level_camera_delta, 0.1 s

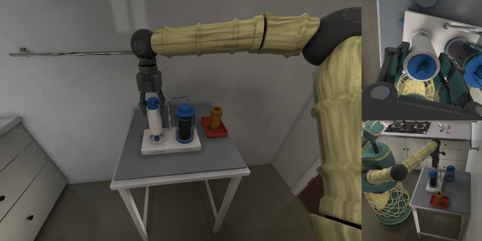R -111 295 490, 0 100 -1, 100 0 1, 55. Camera 509, 0 58 81, 100 0 0

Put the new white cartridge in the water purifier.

R500517500500500500494
